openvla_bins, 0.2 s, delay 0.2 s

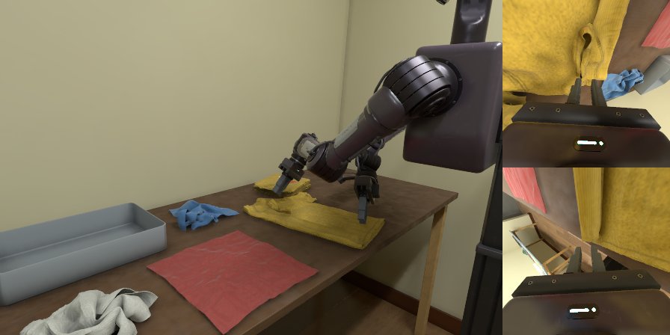R 346 158 1022, -24 86 -45, 43 51 74, 18. L 101 88 1253, -57 82 3, -51 -32 -80, 18. Base. Camera 1271, 2 -97 -25

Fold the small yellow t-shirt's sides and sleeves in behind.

128 127 128 128 128 128 41 128 127 128 128 128 128 42 128 128 128
